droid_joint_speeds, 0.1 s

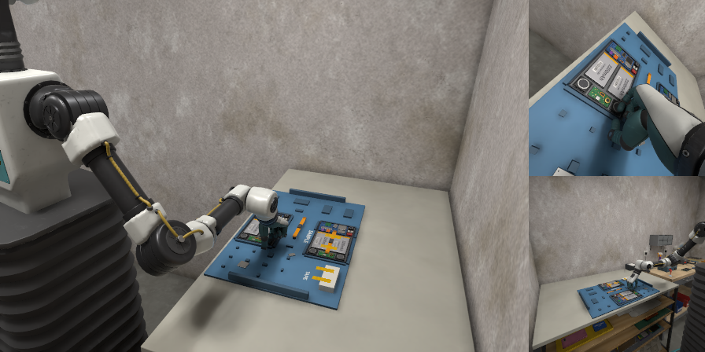R joints -6 40 100 43 -59 -5, 405 -414 13, -8 -2 -100, 98 18 -8, 7, tips 17 31 106, 18 63 105, 6 43 73, -10 40 65, -21 39 59. Torso joints 458. Base. Camera -434 -900 682, 79 47 -40, 51 -86 0

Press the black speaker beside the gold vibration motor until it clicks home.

[-0.14, 0.13, 0.21, -0.01, 0.11, 0.18, 1.00, 0.002, 0.017, -0.005, 0.009, -0.011, -0.003, 0.000, 0.000, 0.000, 0.000, 0.000, 0.000, 0.006, 0.000, -0.012, 0.001, 0.000, 0.000, 0.00]
